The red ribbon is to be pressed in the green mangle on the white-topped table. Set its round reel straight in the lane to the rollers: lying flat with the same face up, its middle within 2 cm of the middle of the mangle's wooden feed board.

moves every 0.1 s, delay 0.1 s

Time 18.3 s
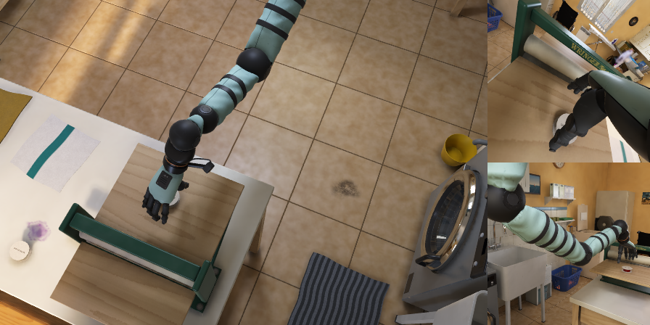C567 R451795344499600500445500416096t515488623i526605624m505606625r484606622l460602603e506766435

hold
R496500506500501500500
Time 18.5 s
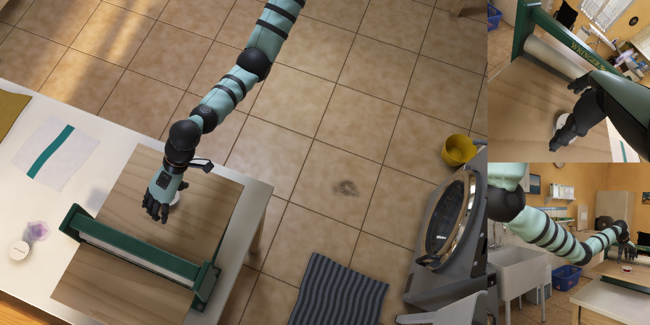C567 R451795344500600500445500416096t515488623i526605624m505606625r484606622l460602603e506766435

R493500512500502500500
R491500514500502499500
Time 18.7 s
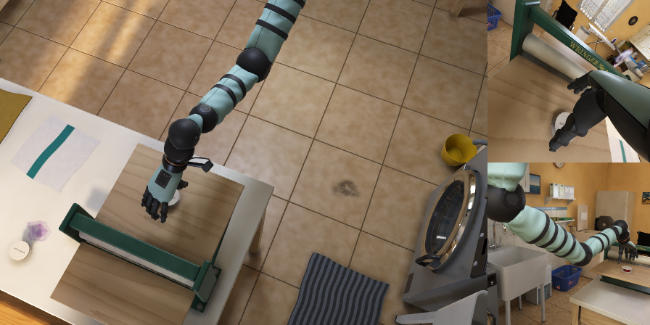C567 R449795345500600500444500417096t515488623i526605624m505606625r484606622l460602603e506766435

R492500512500502499500
R495500508
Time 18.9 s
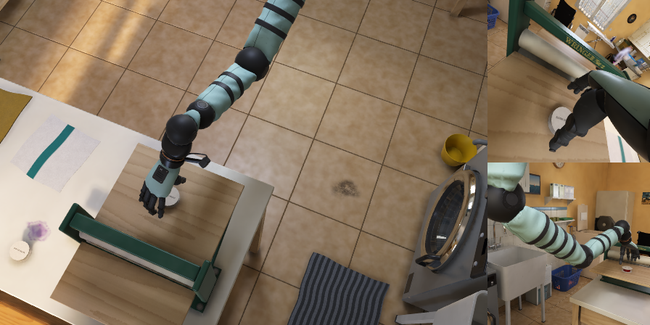C567 R447795348500600500443500418096t515488623i526605624m505606625r484606622l460602603e505767437

hold
hold
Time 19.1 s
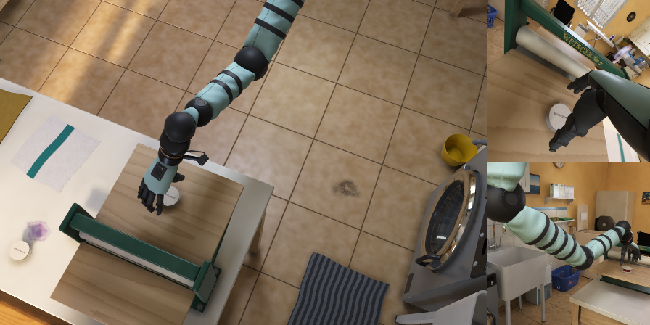C567 R447795350500600500442500418096t515488623i526605624m505606625r484606622l460602603e505768438

hold
R500509500t500502501i500499501m500498500r500498500l500499501
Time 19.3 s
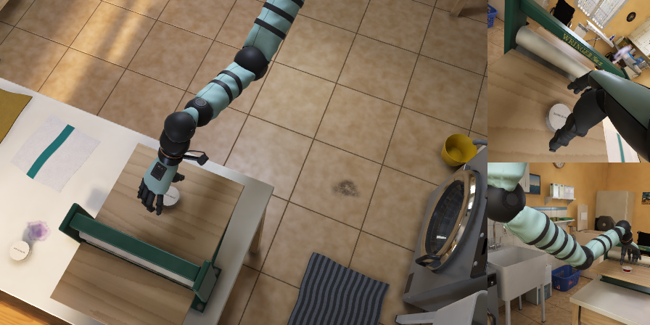C567 R447795350500600500442500418096t515488623i526605624m505606625r484606622l460602603e505768438

R499517500t500505501i500495501m500495500r500495500l501496502
R500520501t500508501i499492501m500492500r501492500l501494503
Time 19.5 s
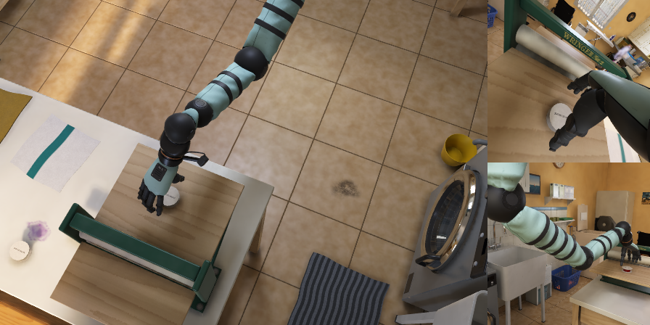C567 R447798350500600500442500418096t515489623i526604625m505605625r484605622l460601604e505769439

R500516500t500509501i499491500m500490500r501490500l501493503
R500513500500500501500t500510500i500495499m500489500r501490500l501494503
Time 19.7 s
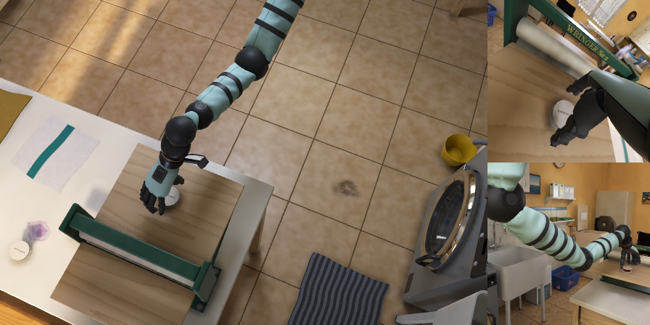C567 R447802350500600500442501418088t515495624i525596627m505600625r485599622l461597606e505770439

R500510500t500510500i500497498m500489500r501490500l501494502
R500505500t500511500i500496499m500489500r501490500l501493502
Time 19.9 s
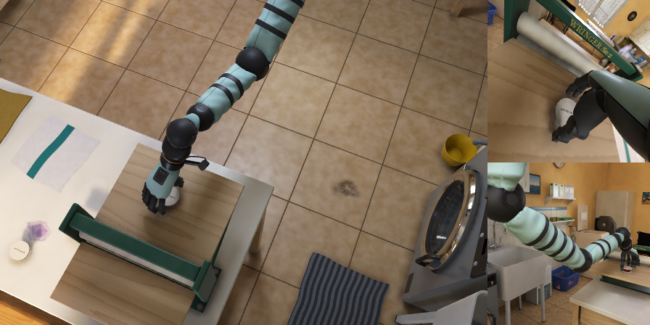C567 R447805350500600500442500418076t515501625i525592626m505593625r485593622l462593607e506771440

Rt500511500i499493500m500489500r501489500l502492502
Rt500511500i499490500m500489500r501489500l502492501
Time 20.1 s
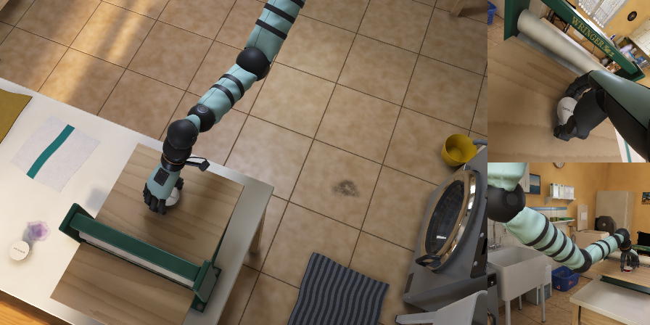C567 R447805350500600500442500418065t515508625i524590626m505586625r486586622l463588609e506771440

R500500500t500503500i499489500m500495500r500495500
Rt500499500i500502500m500499500r500498500l501495500
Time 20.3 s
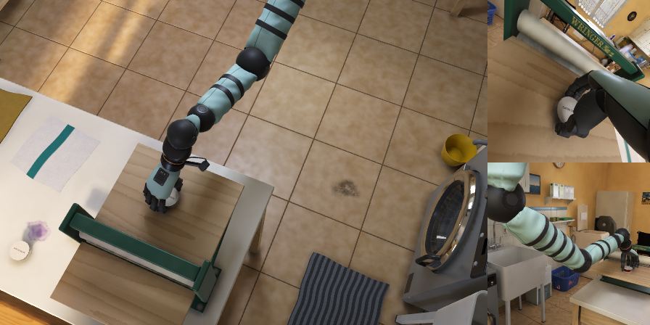C567 R447805350500600500442500418055t515512625i524583626m505581626r486579622l464583610e506771440

Rt500505500i500503500
Rt500512499i500500499m500497499
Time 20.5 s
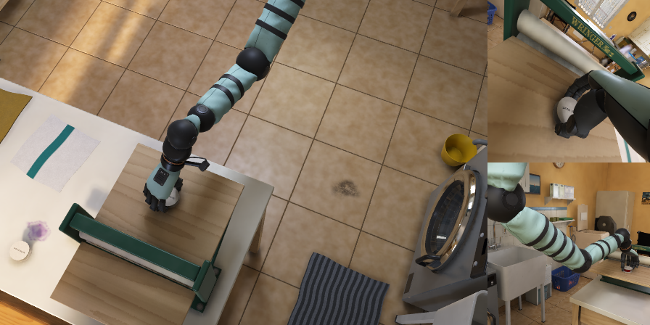C567 R447805350500600500442500418057t515511625i524583626m505581626r486579622l465580610e506771440

Rt501515499i500495500m500496499
Rt500511499m500494499
